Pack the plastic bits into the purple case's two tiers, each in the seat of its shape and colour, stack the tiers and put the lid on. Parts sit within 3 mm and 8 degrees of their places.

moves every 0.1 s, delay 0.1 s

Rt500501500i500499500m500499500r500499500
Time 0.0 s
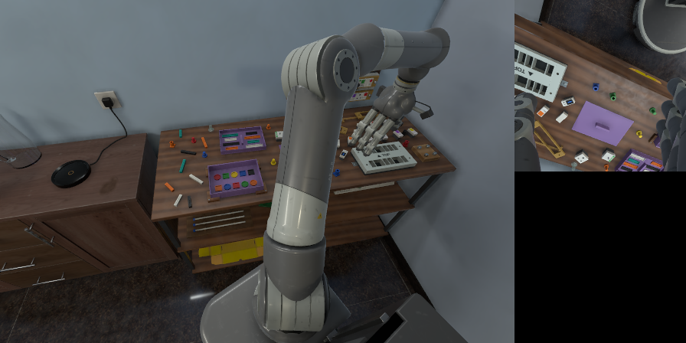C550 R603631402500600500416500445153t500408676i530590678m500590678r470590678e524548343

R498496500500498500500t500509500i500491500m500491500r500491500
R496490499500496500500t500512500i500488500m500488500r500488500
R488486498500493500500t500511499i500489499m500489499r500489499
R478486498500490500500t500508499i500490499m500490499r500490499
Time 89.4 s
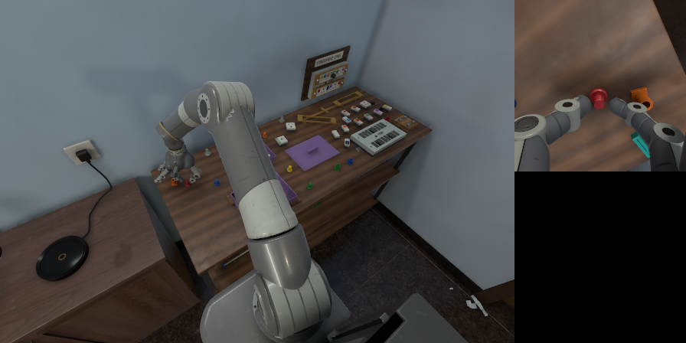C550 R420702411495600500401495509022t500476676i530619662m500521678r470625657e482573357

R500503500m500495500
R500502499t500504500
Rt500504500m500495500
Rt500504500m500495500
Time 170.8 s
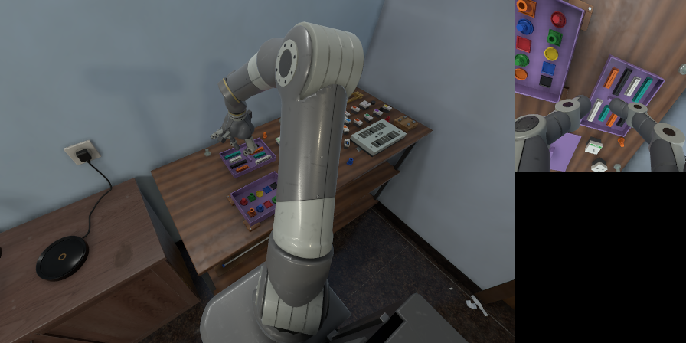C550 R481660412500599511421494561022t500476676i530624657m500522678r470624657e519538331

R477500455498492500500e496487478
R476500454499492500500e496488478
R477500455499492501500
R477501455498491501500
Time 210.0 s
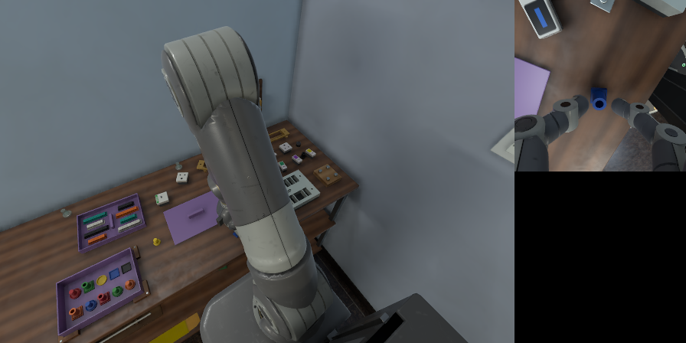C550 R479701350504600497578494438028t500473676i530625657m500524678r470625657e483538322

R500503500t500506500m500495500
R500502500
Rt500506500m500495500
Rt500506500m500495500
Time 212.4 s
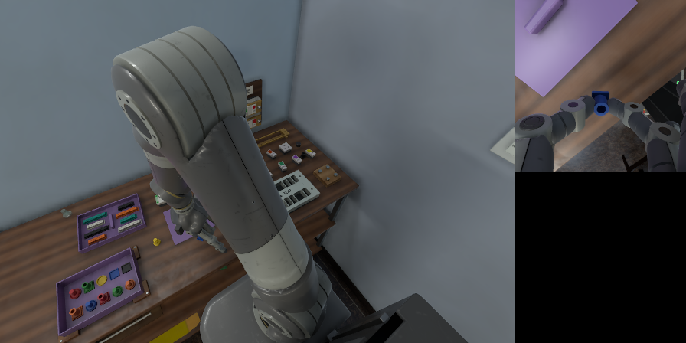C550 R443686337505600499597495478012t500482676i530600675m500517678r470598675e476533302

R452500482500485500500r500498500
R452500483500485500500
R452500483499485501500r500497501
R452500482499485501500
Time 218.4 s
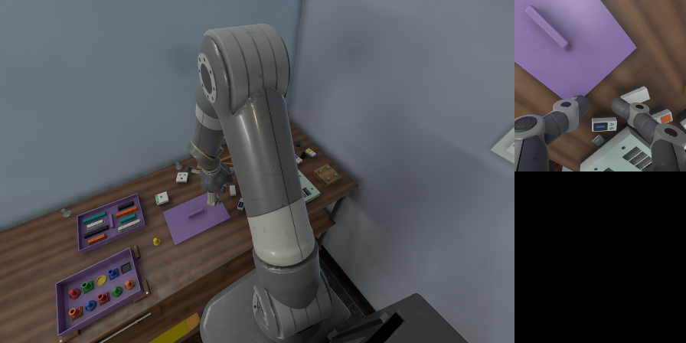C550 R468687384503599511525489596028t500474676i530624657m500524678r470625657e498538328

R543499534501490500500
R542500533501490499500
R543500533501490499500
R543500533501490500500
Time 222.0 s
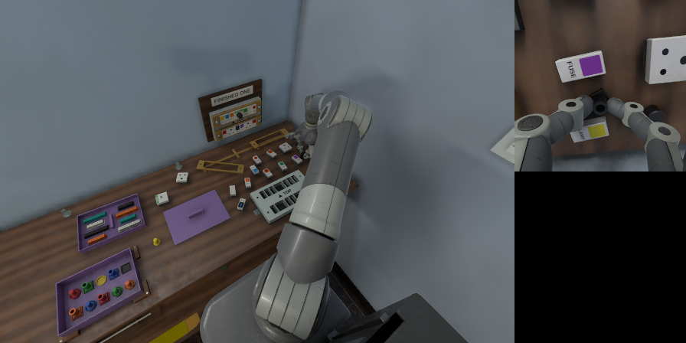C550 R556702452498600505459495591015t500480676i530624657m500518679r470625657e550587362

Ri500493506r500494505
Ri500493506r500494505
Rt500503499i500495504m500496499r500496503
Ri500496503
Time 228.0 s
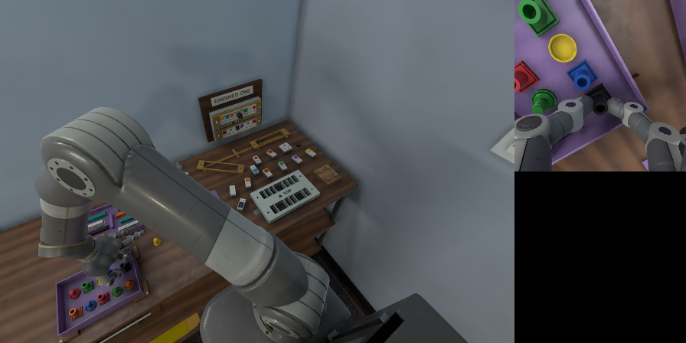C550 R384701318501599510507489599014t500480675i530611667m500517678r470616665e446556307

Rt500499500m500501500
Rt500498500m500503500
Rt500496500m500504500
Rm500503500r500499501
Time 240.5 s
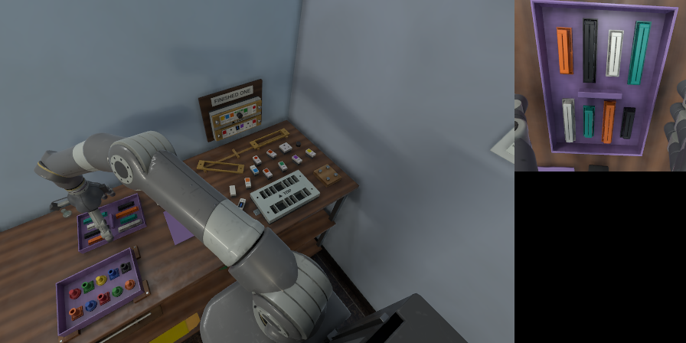C550 R355695363500600500454500589153t500398671i530600673m500599673r470599673e440588333

R500521500
R500515500
R500509500
R500507500
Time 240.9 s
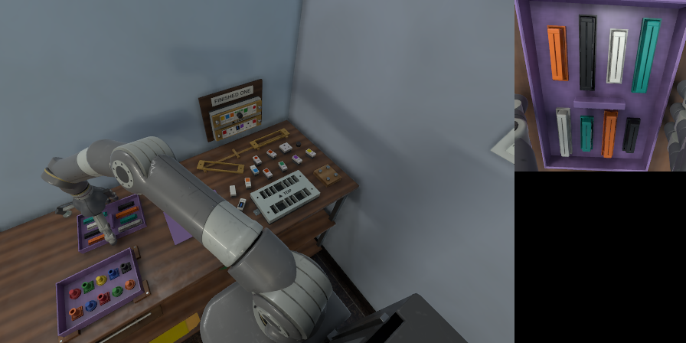C550 R355703363500600500453501589153t500398671i530599673m500599673r470599673e439592333

R500504500
hold
hold
Rt500507504i500495503m500495503r500495503
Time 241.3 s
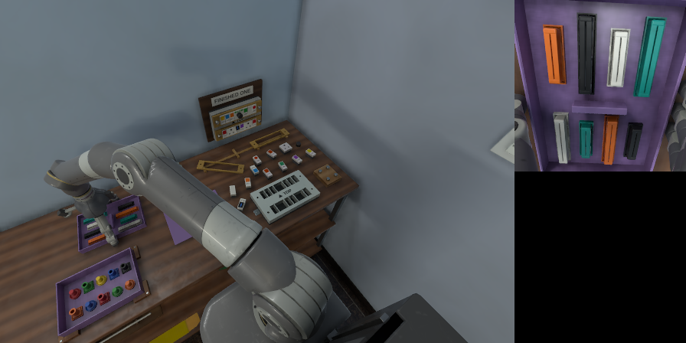C550 R355705363500600500454500589153t500398671i530599673m500599673r470599673e439592333

Rt500508504i500494503m500494503
Rt500507504i500494503m500494503r500495503
Rt500505503i500494503m500495503r500495503
Rt500498499r500495502
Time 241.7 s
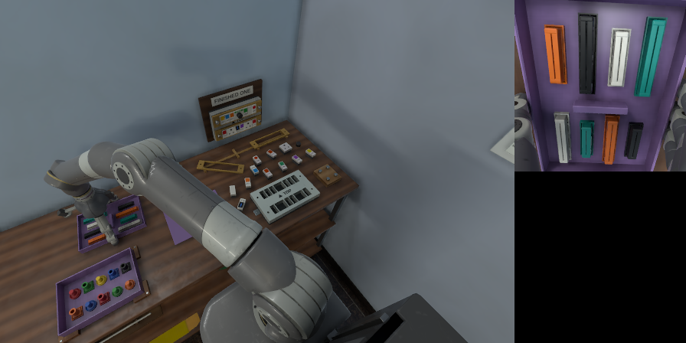C550 R355705363500600500454500589153t500404674i530594676m500594676r470594676e439592333

Rt500500499i500501500m500501500r500499501
Rt500507503i500499500m500498500r500497501
Rt500514506i500497501m500496501r500496502
Rt500517507i500492503m500493503r500492503
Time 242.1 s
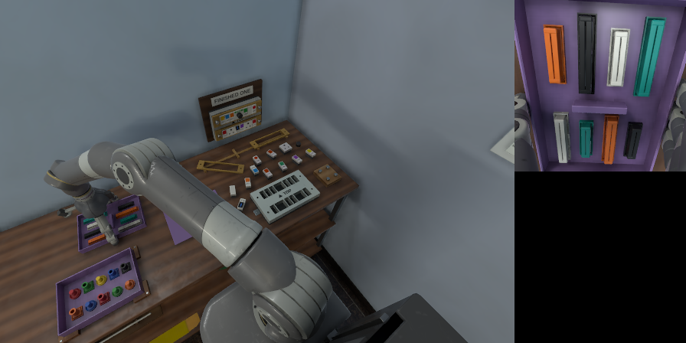C550 R355705363500600500454500589153t500406675i530593677m500593677r470593677e439592333

Rr500492503
Rt500516506i500491504m500492504r500490504
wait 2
R500498500m500491503
R500495500
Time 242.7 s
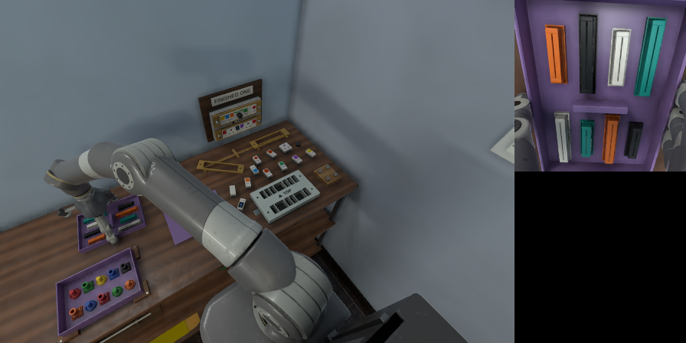C550 R355704363500600500454501589153t500407675i530592677m500593677r470593677e439592333

R500489500
R501484500
R501479498
R502477494500499500500
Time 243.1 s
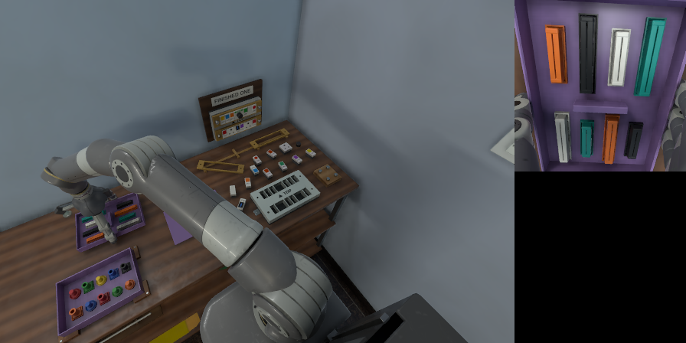C550 R355700363500600500454500589153t500407675i530592677m500592677r470593677e440588333

R503474488
R505473481
R507476472500499500500
R509480465
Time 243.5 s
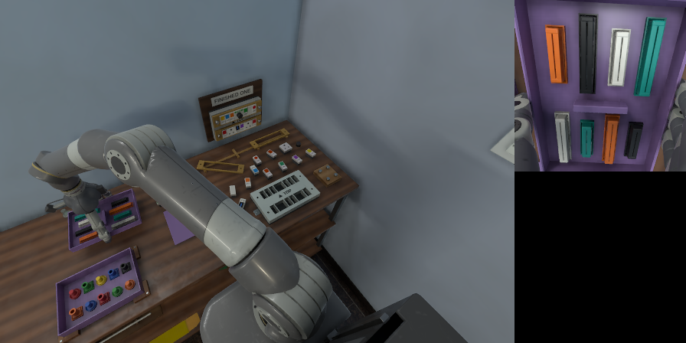C550 R357689356500600500453500588153t500407675i530592677m500592677r470593677e443576329

R511486461
R511490459500499500500
R511494458e507480488
R510496458500499499500
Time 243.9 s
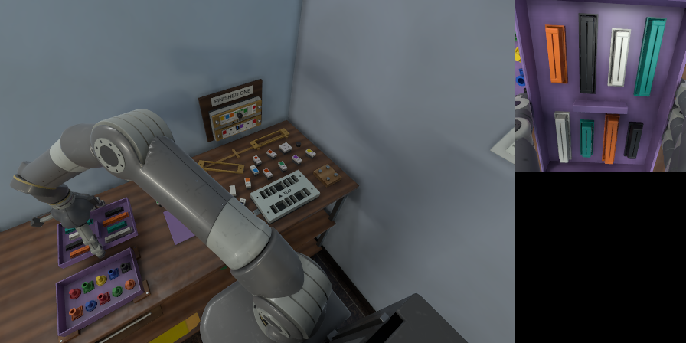C550 R362683336499600501451499587153t500407675i530592677m500592677r470593677e447565323

R511499459
R511500458499499500500
R511500458
R511501460500499499500
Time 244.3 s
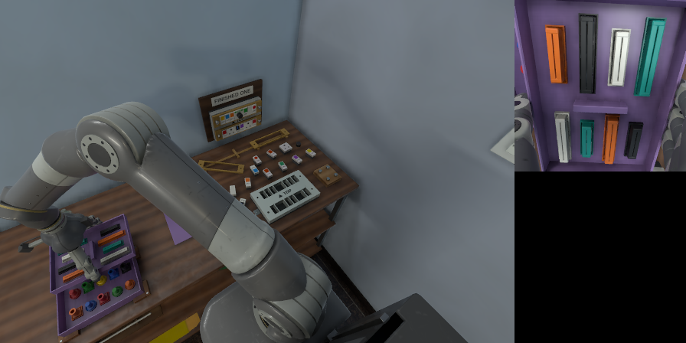C550 R366683320500600500450500587153t500407675i530592677m500592677r470593677e449558316

R510504463500499499500
R508506469499499500500
R507507477499499500500
R505509483i500490504m500493503
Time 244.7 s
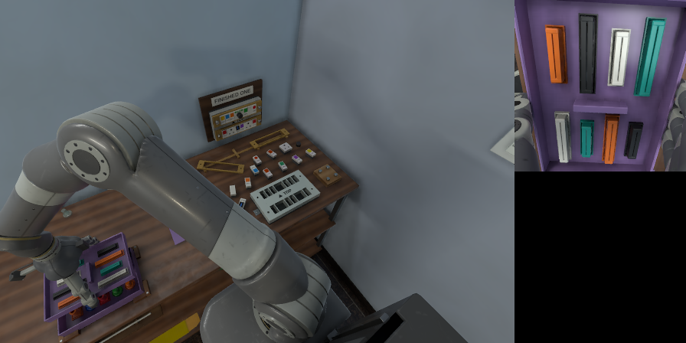C550 R369685305500600500449500586153t500407675i530592677m500592677r470593677e448556310

R503509490
R501507495
R501504499
hold
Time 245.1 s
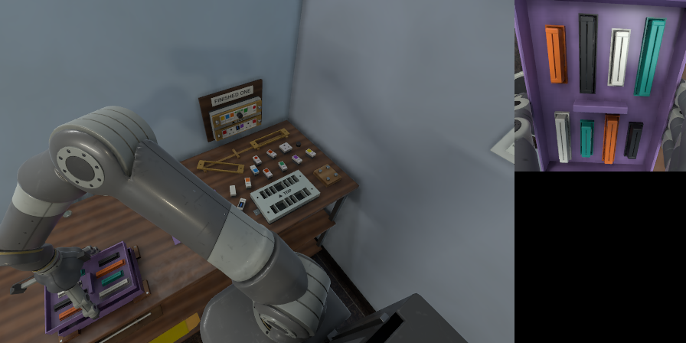C550 R371689301500600500449500586153t500407675i530592677m500592677r470593677e446557309

R500499500
hold
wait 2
R500504499
R501509499
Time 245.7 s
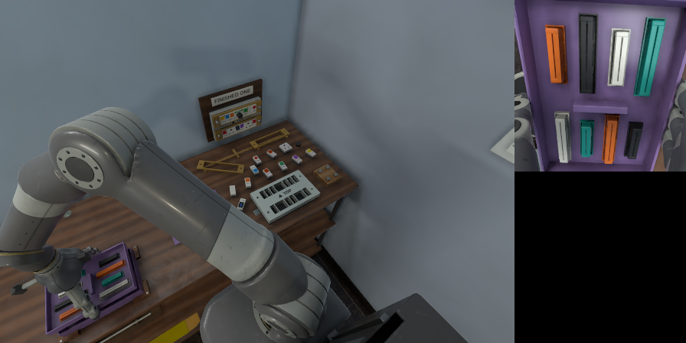C550 R370690301500600500449500586153t500407675i530592677m500593677r470593677e446558309

R501511499
R501511500
R500508500
R500505501
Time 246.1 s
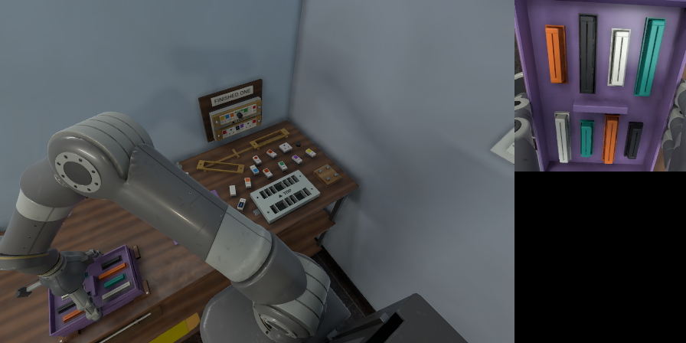C550 R371695301500600500449500586153t500406675i530592677m500593677r470593677e444560310

R500502500
R500503500
hold
hold
R500501500
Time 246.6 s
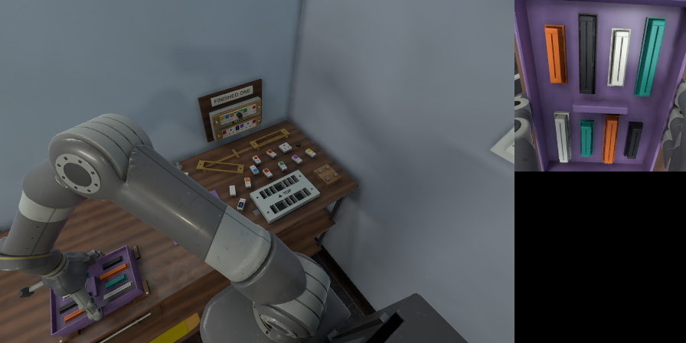C550 R370695301500600500449500586153t500406675i530592677m500592677r470592677e444560310

Rt500512505i500492503m500494502r500494503e500502503
Rt500504502i500497501m500498501r500498501
Rt500499500i500501500m500501500r500501500
R500501499t500498499i500502499m500503499r500502499
Rt500498498i500504498m500503498r500503498
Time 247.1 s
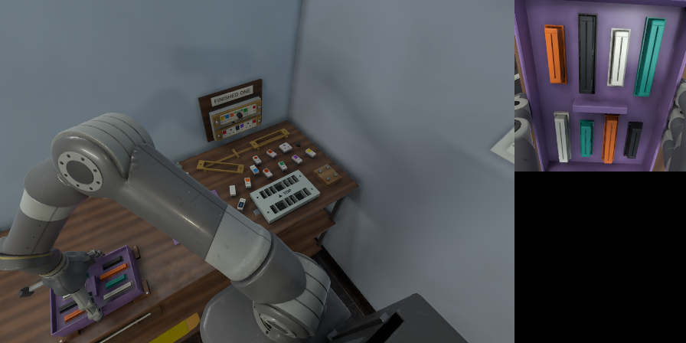C550 R370695301500600500449500586153t500404674i530594677m500594676r470594677e444561311

Rt500497497i500504497m500504497r500504497
Rt500497498i500503498
Rm500502499
hold
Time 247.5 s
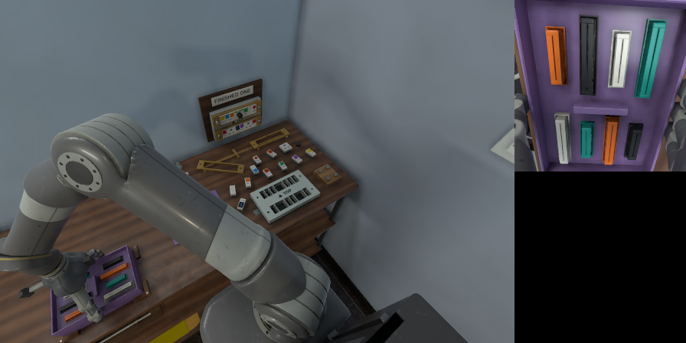C550 R371695301500600500449500586153t500400672i530597674m500598674r470598674e444561311

hold
Rr500499500
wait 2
R500497500
R500493500
R501489500
R502486501
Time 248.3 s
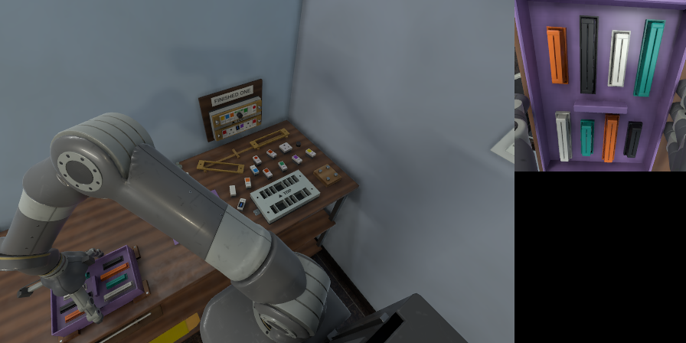C550 R371694301500600500449500586153t500400672i530597674m500598674r470597674e445559310

R504484504
R507484508t500504502i500495503m500495503r500498502
R510485512t500511504i500488504m500487504r500490504
R513488514t500511504i500487504m500487504r500489504
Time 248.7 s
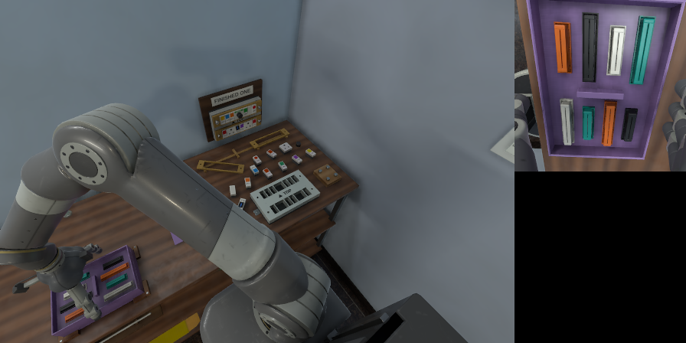C550 R373687303500600500449500586153t500402672i530596675m500596675r470597675e450554311

R514491515t500508503i500489502m500489502r500489503
R515493517t500501501i500487500m500487500r500489501
R516495517i500489500m500488500r500487501
R516496517t500504500i500489500m500489500r500488500
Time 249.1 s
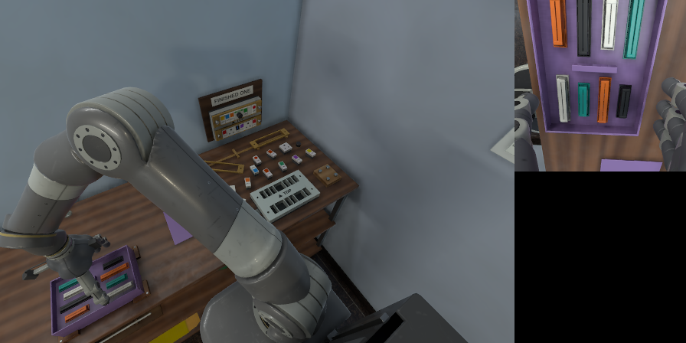C550 R380683311500600500449500586144t500409676i530576678m500576678r470579678e456550313

R516497517t500512500i500489500m500489500r500489500
R516498516500501500500t500512500i500489500m500489500r500489500
R516498517t500512500i500489500m500489500r500489500
R516499517t500510500i500489500m500489500r500489500
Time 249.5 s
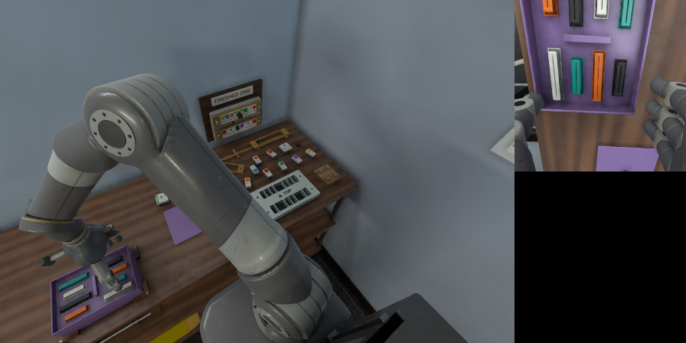C550 R387682318499600500450500586119t500421676i530564678m500564678r470566678e461547316

R516500517t500510500i500488500m500488500r500489500
R516500517501500500500t500511500i500488500m500488500r500489500
R516499517t500511500i500488500m500488500r500489500
R516500517t500512500i500488500m500488500r500489500e511497508
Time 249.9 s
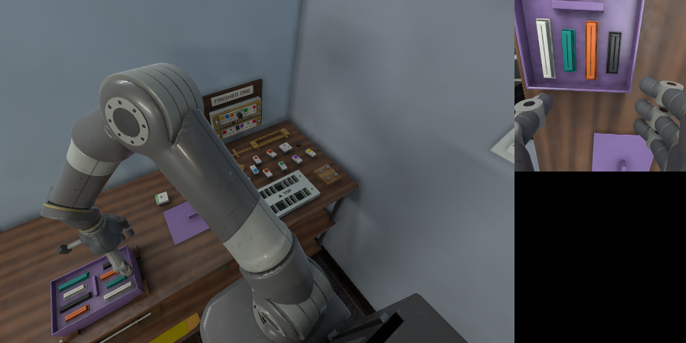C550 R393682325499600501449499586098t500431676i530552678m500552678r470554678e466545317

R516500518t500512500i500488500m500488500r500488500e511498509
R516500517t500512500i500488500m500488500r500488500
R516499517t500511500i500488500m500488500r500488500
R516500517t500510500i500488500m500488500r500487500
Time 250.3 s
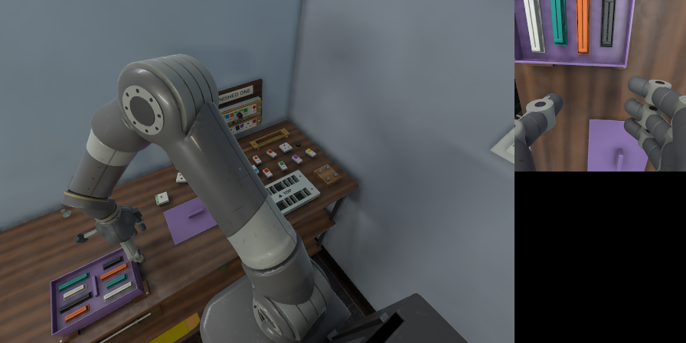C550 R400682332499600501449499586071t500444676i530538678m500538678r470541678e471543321

R516501517t500511500i500488500m500488500r500487500
R516500517t500512500i500494500m500494500r500489500
R516500517t500512500i500495500m500495500r500494500
R516500517t500512500r500496500
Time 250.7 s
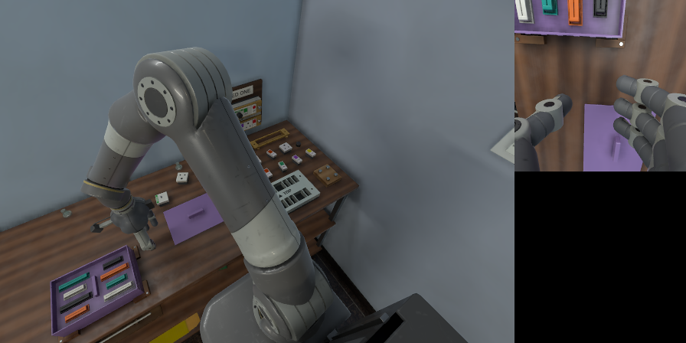C550 R408682340499600501450499586048t500456677i530527678m500526678r470527679e476542323

R516500517t500513500
R516500517
R516501517500501500500t500506498i500496499m500497499r500496499
R516502517t500504500i500499500m500500499r500500499
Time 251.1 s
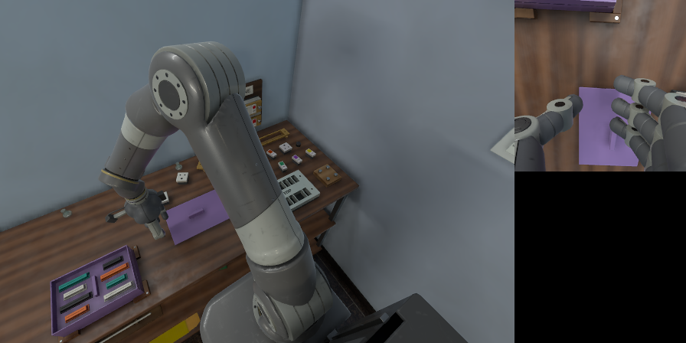C550 R415682347499600501450499586033t500468677i530525678m500524678r470524678e480541325

R516502517t500506498i500498499m500498499r500498499
R516502517501500500500t500511497i500496499m500496499r500496499
R516502517t500501500i500501500m500500501r500500501
R516503517t500500501m500502501r500502501
